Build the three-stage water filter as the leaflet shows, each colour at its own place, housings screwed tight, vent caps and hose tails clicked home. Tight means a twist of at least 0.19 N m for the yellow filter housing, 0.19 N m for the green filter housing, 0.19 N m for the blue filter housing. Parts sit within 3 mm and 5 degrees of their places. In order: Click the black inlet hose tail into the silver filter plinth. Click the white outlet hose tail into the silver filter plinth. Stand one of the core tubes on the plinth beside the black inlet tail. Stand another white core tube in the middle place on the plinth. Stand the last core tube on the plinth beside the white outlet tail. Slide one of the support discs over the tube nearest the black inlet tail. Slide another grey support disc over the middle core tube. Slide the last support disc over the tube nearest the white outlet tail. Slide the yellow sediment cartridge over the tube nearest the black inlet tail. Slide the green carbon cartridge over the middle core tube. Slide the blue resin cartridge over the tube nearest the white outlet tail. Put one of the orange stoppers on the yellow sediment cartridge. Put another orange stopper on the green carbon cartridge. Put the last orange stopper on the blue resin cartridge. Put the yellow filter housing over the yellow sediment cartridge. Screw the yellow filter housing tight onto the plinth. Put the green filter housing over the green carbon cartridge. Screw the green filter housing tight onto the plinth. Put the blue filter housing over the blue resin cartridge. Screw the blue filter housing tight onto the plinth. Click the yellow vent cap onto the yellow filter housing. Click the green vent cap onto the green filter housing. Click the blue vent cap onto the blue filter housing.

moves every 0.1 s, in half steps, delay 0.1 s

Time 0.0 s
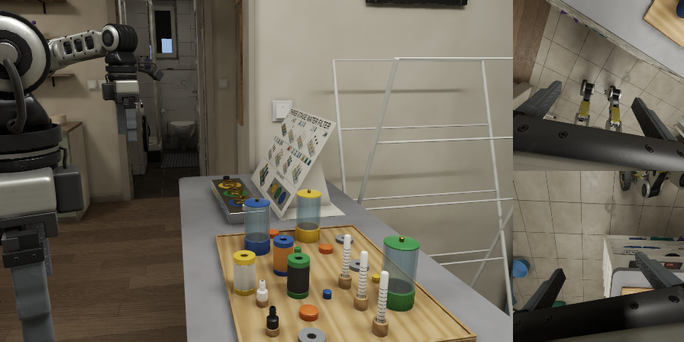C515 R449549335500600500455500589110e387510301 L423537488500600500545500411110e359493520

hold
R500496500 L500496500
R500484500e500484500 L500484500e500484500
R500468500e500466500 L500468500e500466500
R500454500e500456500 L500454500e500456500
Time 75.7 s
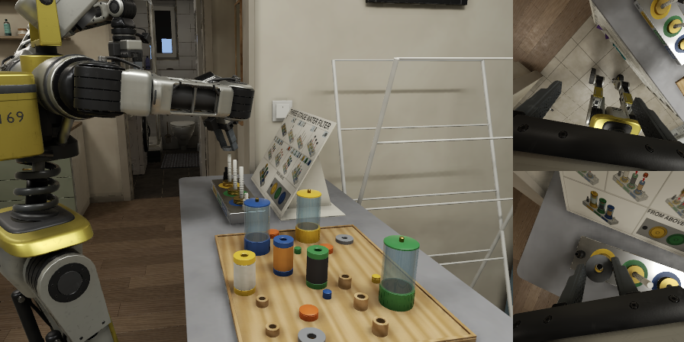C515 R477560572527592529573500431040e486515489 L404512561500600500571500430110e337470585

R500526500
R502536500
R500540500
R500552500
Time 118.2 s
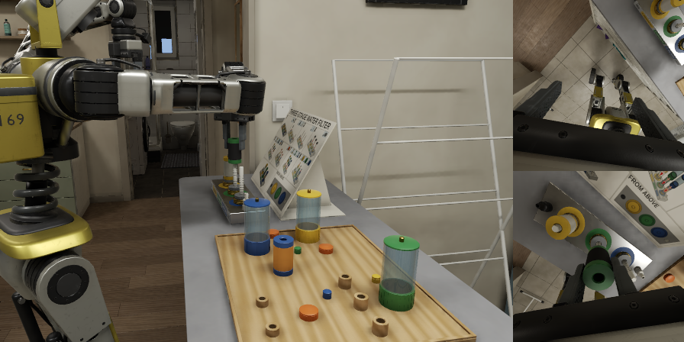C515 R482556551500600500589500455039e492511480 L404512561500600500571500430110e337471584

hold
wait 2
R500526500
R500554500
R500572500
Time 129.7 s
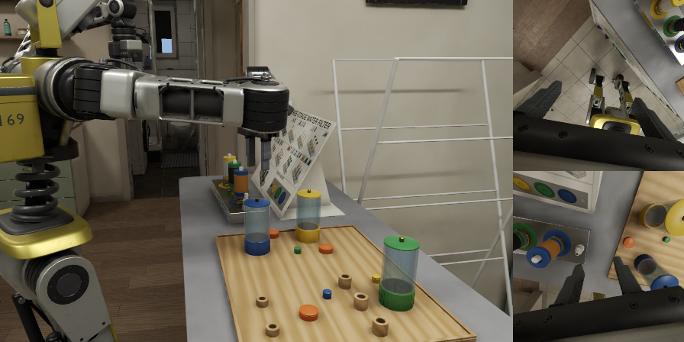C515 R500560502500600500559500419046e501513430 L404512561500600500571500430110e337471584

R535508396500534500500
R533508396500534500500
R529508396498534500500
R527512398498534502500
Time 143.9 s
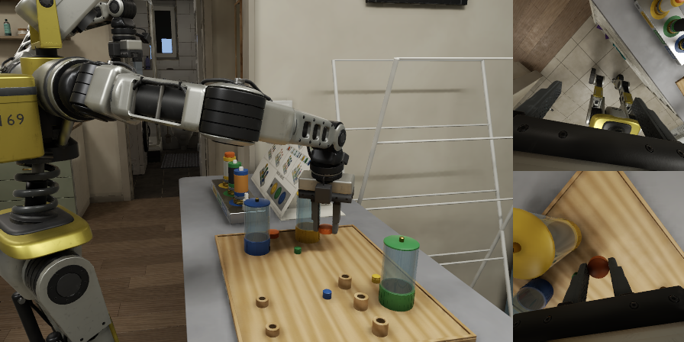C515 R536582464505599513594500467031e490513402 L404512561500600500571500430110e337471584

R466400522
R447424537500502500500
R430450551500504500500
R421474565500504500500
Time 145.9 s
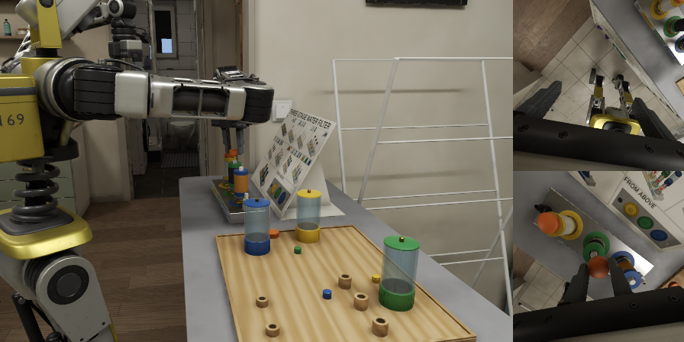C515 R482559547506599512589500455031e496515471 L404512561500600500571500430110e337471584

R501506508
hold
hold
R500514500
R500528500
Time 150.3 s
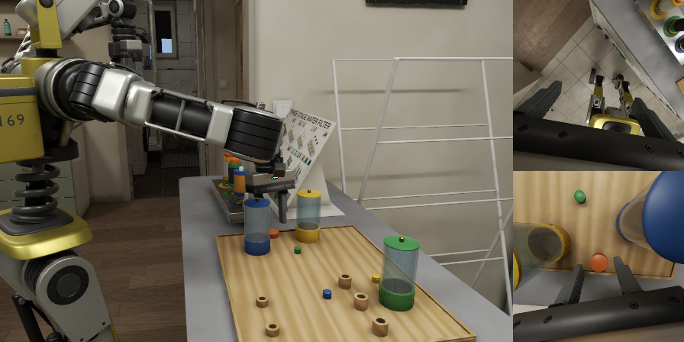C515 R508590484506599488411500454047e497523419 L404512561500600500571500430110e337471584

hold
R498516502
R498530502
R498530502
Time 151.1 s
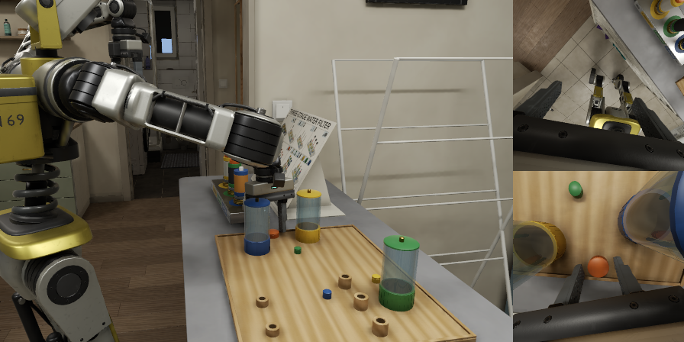C515 R508595484506599488411500454047e497526421 L404512561500600500571500430110e337471584

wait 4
R500500500500500500494
hold
hold
R500472500
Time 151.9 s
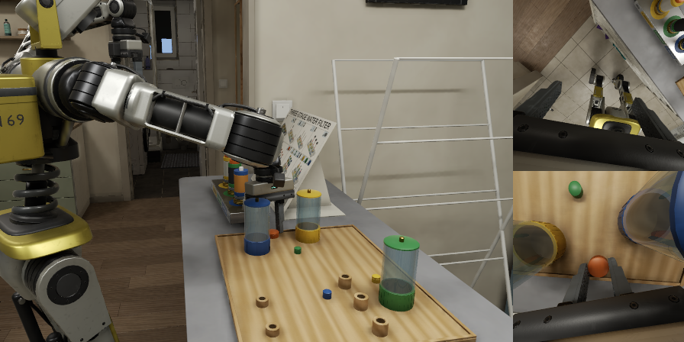C515 R508595484506599488411500454031e497526421 L404512561500600500571500430110e337471584

R500444502500498500500
R497438510500486500500
R493448520498474500500
R488460525498466500500
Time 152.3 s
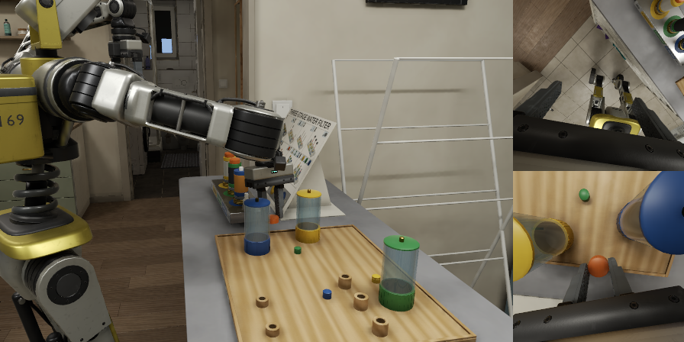C515 R508585485507599488415500448031e497523420 L404512561500600500571500430110e337471584

R488468527500464500500
R488474527500462500500
R488476529500460500500
R490478527500462500500
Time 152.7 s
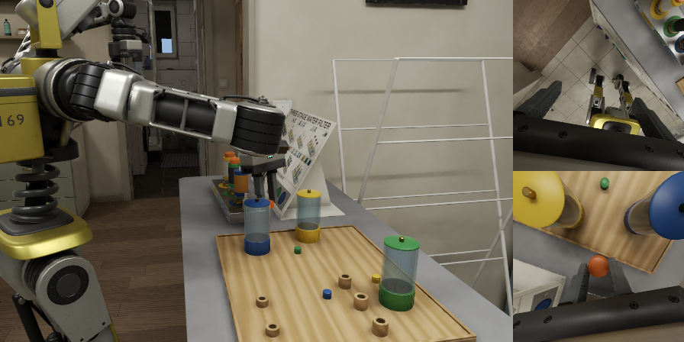C515 R505578491510599490433500426031e499522424 L404512561500600500571500430110e337471584

R490480527500462500500
R488480527500462500500e506488522
R488480529500462500500
R488480529500462500500
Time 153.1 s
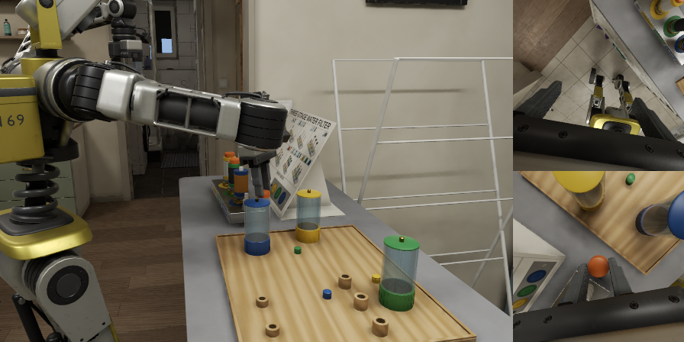C515 R503573497513599494457500410031e500520428 L404512561500600500571500430110e337471584

R488482527500462502500
R488480527500462502500
R488480527500462500500
R488482529500462500500
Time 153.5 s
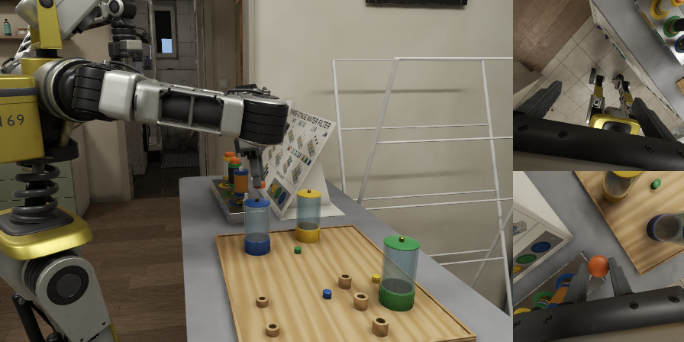C515 R500569503514599497485500401031e501519433 L404512561500600500571500430110e337471584

R488482529500462500500
R488480527502462500500
R488480527502462500500
R486480529500462500500
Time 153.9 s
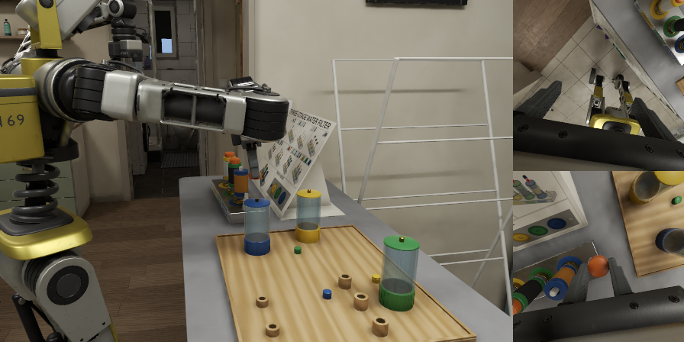C515 R497565510514599502514500401031e501518437 L404512561500600500571500430110e337471584

R486482529500462500500
R488482527500462500500
R488480527500462500500
R488480527500462500500
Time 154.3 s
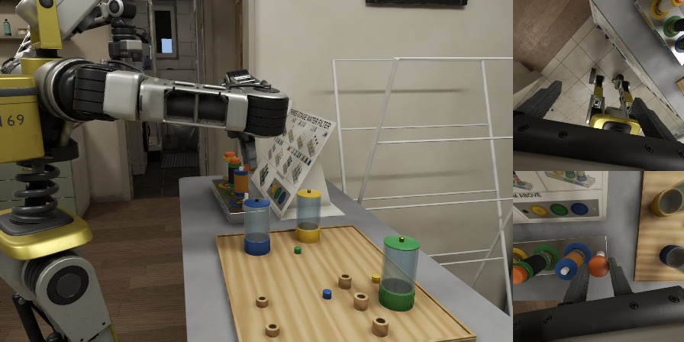C515 R494561516513599506542500409031e502517442 L404512561500600500571500430110e337471584

R486482529500460500500
R488486529500462500500
R488490527500462500500
R486496527500464500500
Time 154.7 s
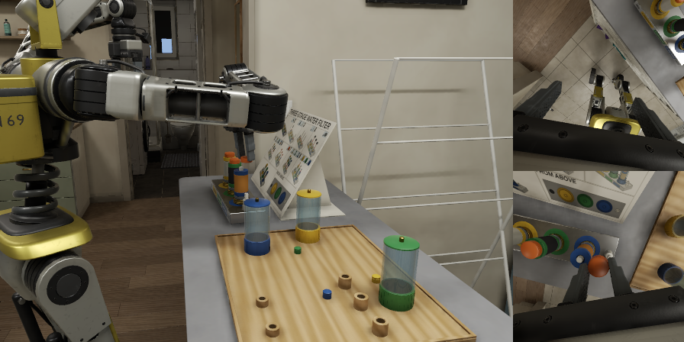C515 R491557522511599509567500425031e502515447 L404512561500600500571500430110e337471584

R486500527500468500500
R486510527500476500500
R488518527500484500500
R493516518
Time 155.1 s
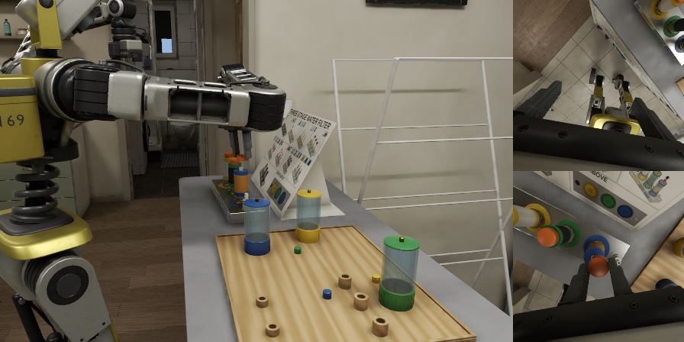C515 R488558528508599511581500442031e501516452 L404512561500600500571500430110e337471584

hold
hold
hold
R500514500 Le498492502
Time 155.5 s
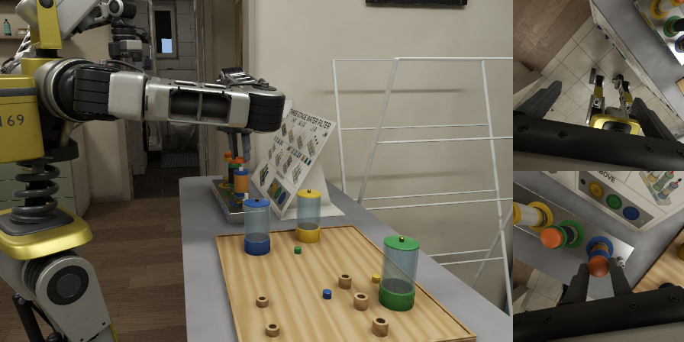C515 R488560529508599511582500443031e501517454 L404512561500600500571500430110e337471584

R500528500
R500530498
R500524498
R500512500
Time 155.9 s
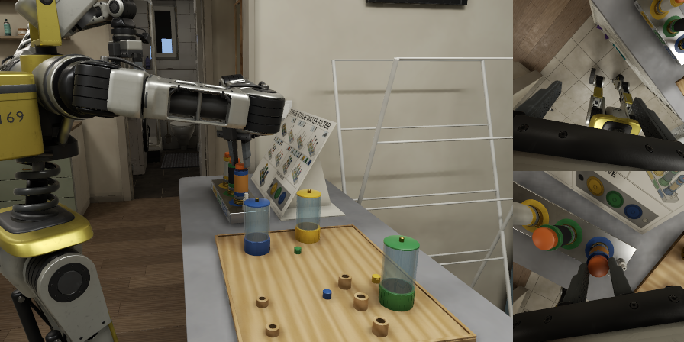C515 R488565529508599511582500443031e501518454 L404512561500600500571500430110e337470584

hold
hold
hold
R500502500500500500513
R500500500
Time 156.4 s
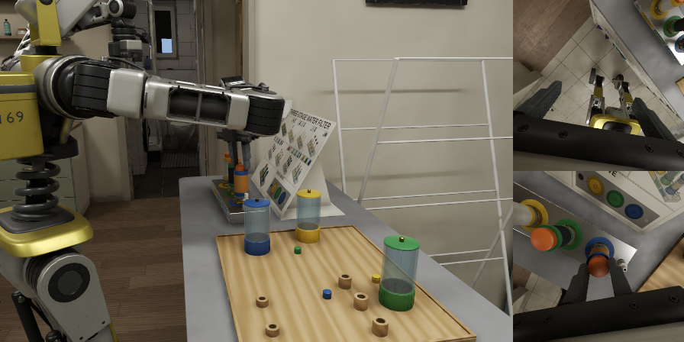C515 R488565529508599511582500443035e501518453 L404512561500600500571500430110e337470584

hold
hold
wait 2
R500486500
R502474498500498500500
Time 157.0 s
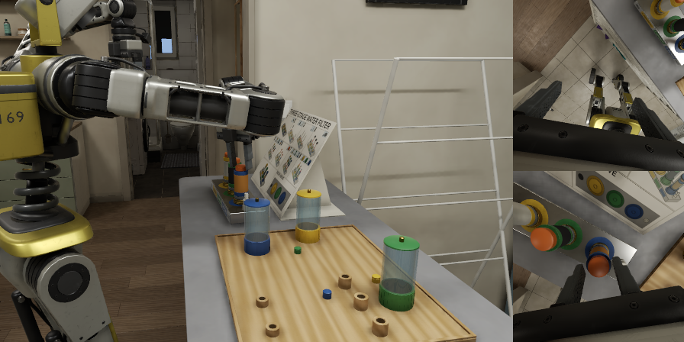C515 R488565529508599511582500443044e501518453 L404512561500600500571500430110e337470584

R507464490500488502500
R517460479498476502528
R531474462496454502500
R544492447496436502500
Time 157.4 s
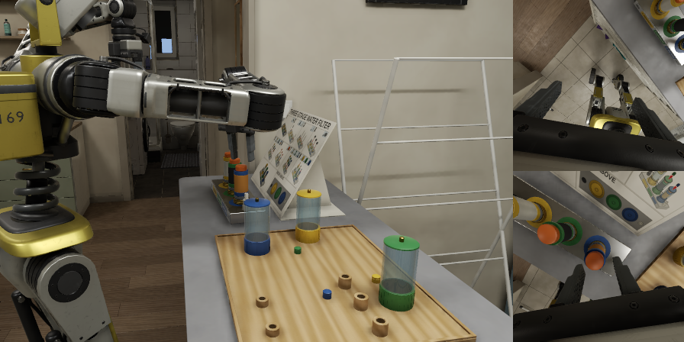C515 R490558527507599512587500451058e501515451 L404512561500600500571500430110e337470584

R550502437496426502500
R553506433494422502500
R555506434492422499500
R555506434494422500500
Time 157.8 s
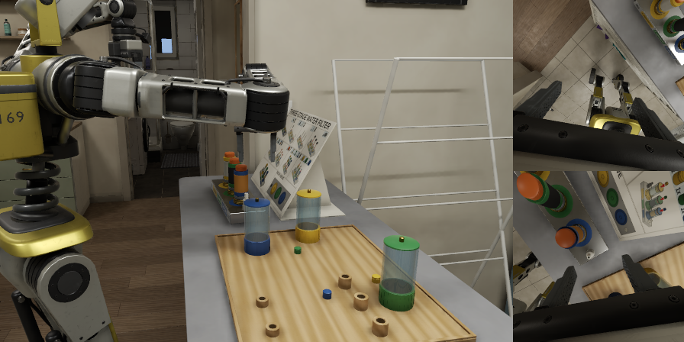C515 R500558514500600510600500501072e502514438 L404512561500600500571500430110e337470584

R555506434494420498500
R557506432494420498500
R557506432494420496500
R557506434494420496500
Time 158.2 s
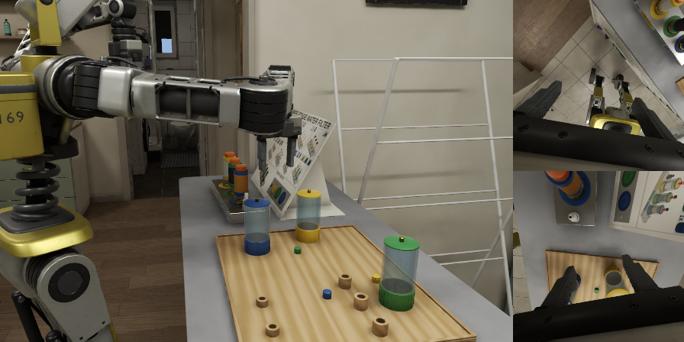C515 R512559500497600504582500557072e500513427 L404512561500600500571500430110e337470584

R557506434496422496500
R552510437496428496500
R544516449498452496500
R531522464500478498500
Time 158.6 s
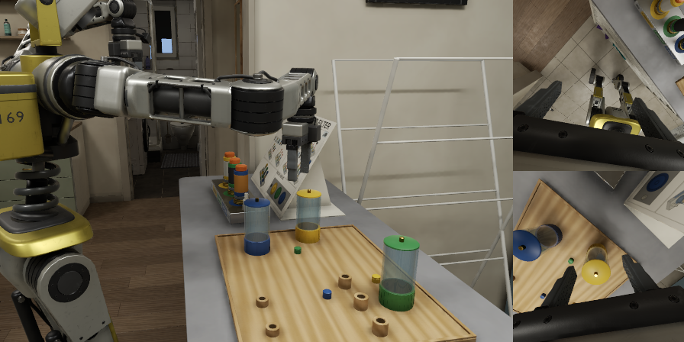C515 R525560485499600500538500592072e498512419 L404512561500600500571500430110e337470584

R515516481
R506506494
hold
hold
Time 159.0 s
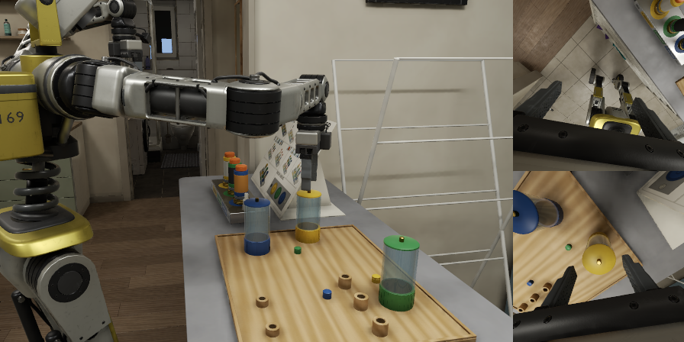C515 R529564480500600501529500596072e497512415 L404512561500600500571500430110e337470584

hold
hold
R500520500
R500540500
R500552500
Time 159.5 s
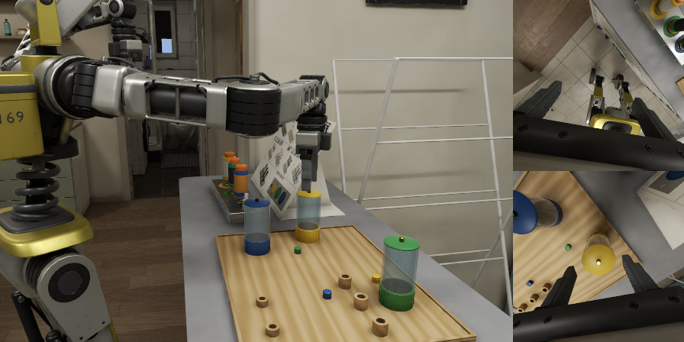C515 R529565480500600500529500596072e497513416 L404512561500600500571500430110e337470584

R500550500
R500538500e502502504
R500524500
R500510500
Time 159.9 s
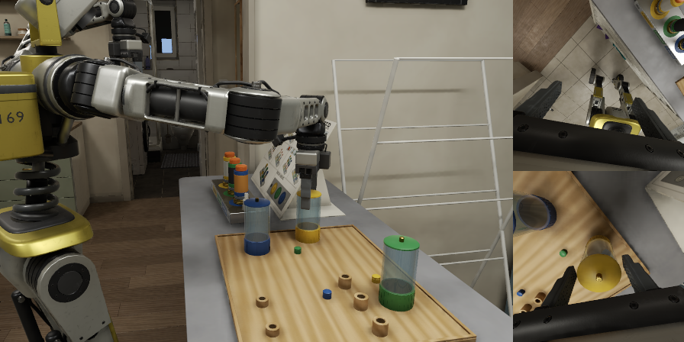C515 R529575480500600500529500596072e497515416 L404512561500600500571500430110e337470584

hold
R500500500
R500500500498500500477
hold
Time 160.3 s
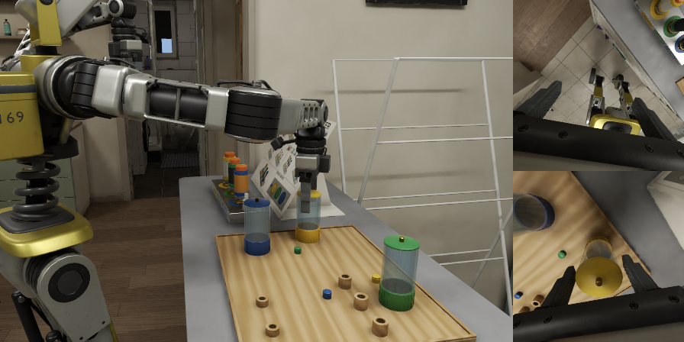C515 R529577480500600500529500596072e497515416 L404512561500600500571500430110e337470584

hold
hold
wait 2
R500470500
R498442504502498500500
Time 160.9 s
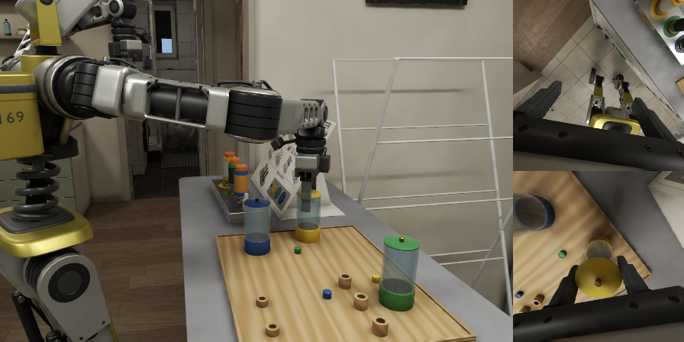C515 R529576480500600499529501596057e497515416 L404512561500600500571500430110e337470584

R489428521502488500500
R475432542500478500500
R466440562498470500500
R459450571498464500500
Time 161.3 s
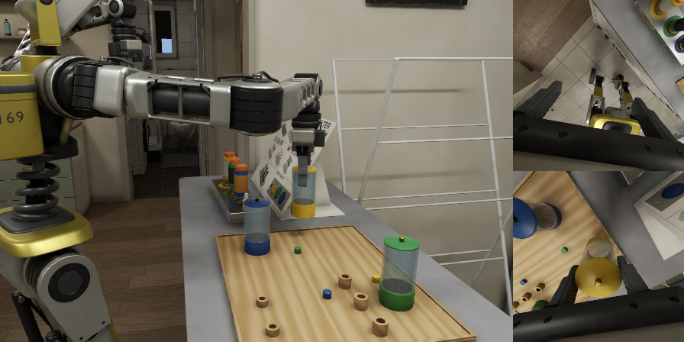C515 R525561487500600500518500598057e498512418 L404512561500600500571500430110e337470584

R459456575500464500500
R459460575500464500500
R457460573500462502500
R457460573500462502500
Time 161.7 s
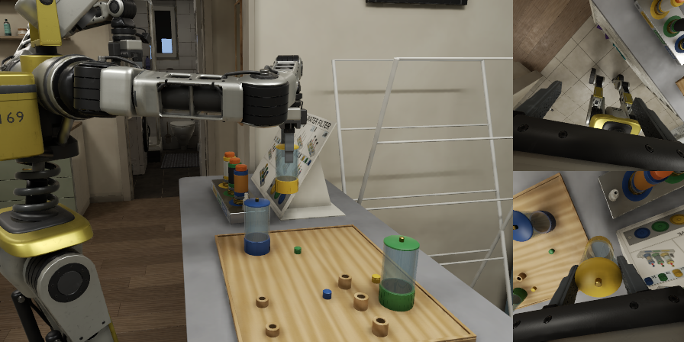C515 R516552503500600499490501600057e502510432 L404512561500600500571500430110e337470584

R459458575502462500500
R459460575502462500500e501476572
R457460575500464500500e495460570 Le498498500
R457464575500464500500e489460569
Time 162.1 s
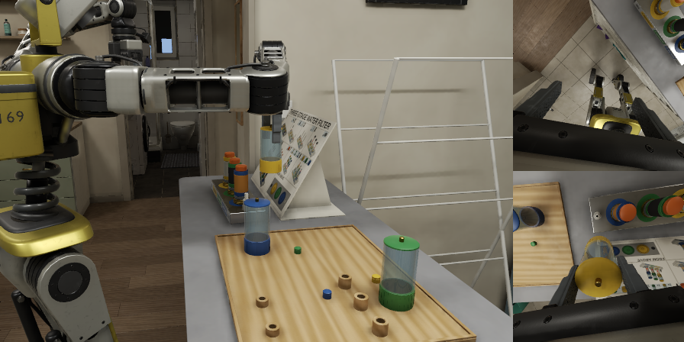C515 R507543519499600500462500593057e502507447 L404512561500600500571500430110e337470584

R459470573500462500500e485464571
R459478573500462500500e481468569
R459486575502464500500e477474571
R457496575502464500500
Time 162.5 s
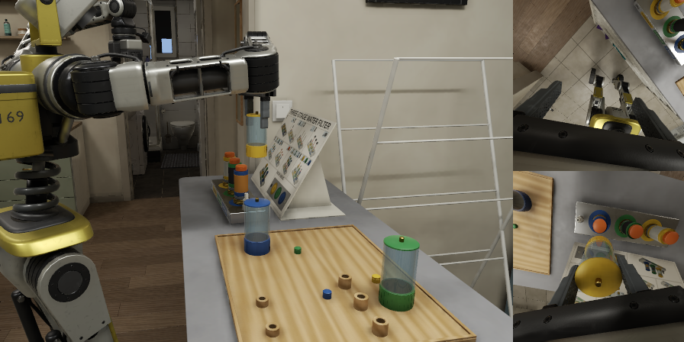C515 R497537535500600499438500578057e499498463 L404512561500600500571500430110e337470584

R459498575500462500500
R459500573500462498500
R457500573502464498500
R457500575502464500500
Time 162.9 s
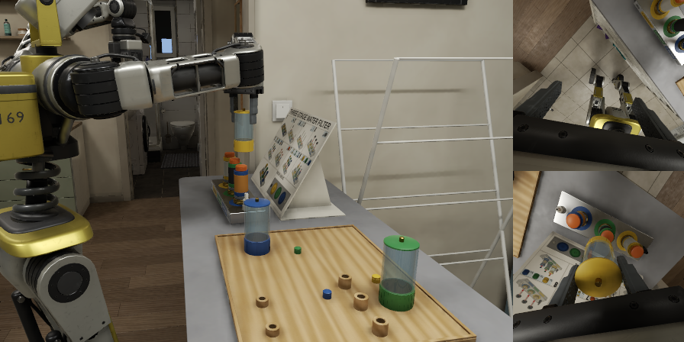C515 R488537552500600500418500557057e492496479 L404512561500600500571500430110e337470584

R457500577500464500500
R459502575500468500500
R466510560500482500500
R477518541
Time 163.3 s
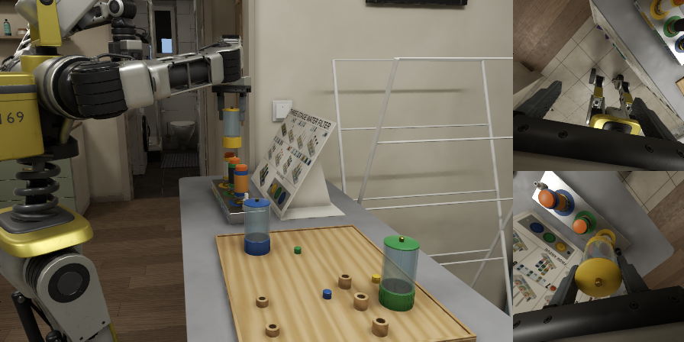C515 R479537568500600499407500536057e479495495 L404512561500600500571500430110e337470584

R491514519
R498504506502500500500
hold
hold
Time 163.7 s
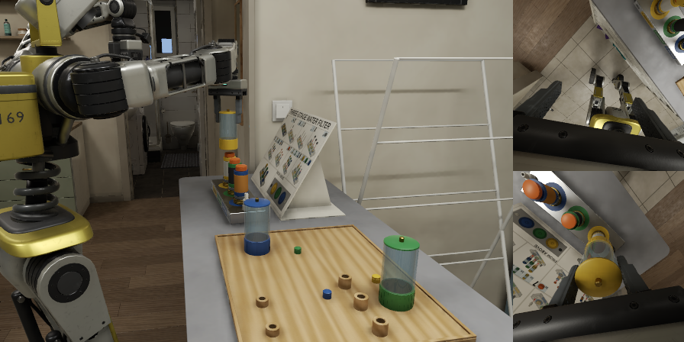C515 R476540572500600500406500535057e473496501 L404512561500600500571500430110e337470584

R500520500
R500540500
R502556500
R502562500
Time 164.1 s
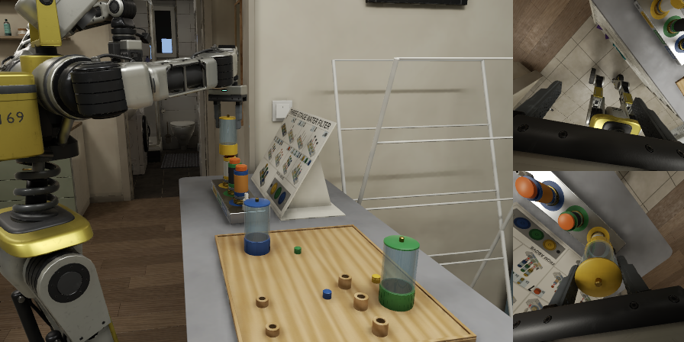C515 R476545572500600500406500535057e474499500 L404512561500600500571500430110e337470584

R498566500
R498566500
R500564500
R502558500
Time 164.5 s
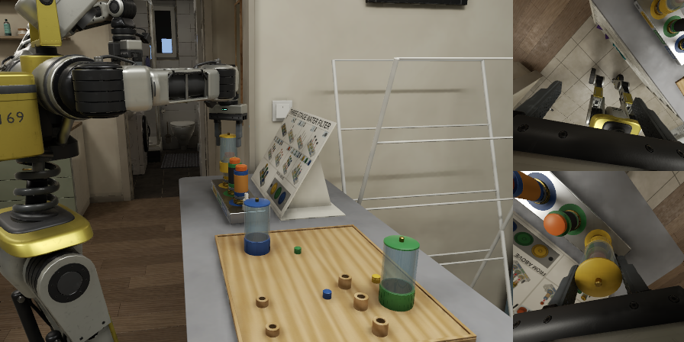C515 R476560572500600500406500535057e475506500 L404512561500600500571500430110e337470584

R500542500
R500526500
R500512500
hold
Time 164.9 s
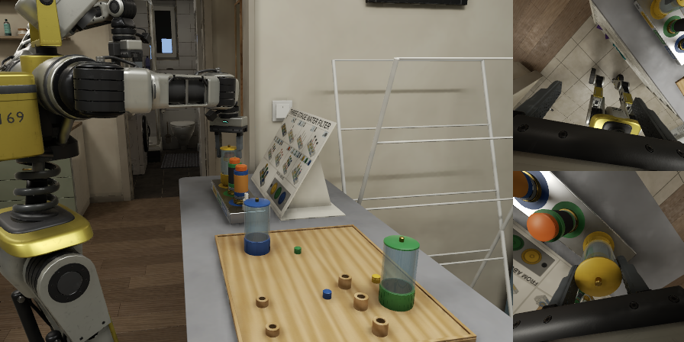C515 R477568572500600500406500535057e475511500 L404512561500600500571500430110e337470584

hold
R498504500500548500500
R500502500500596500500
R500502500500614500500
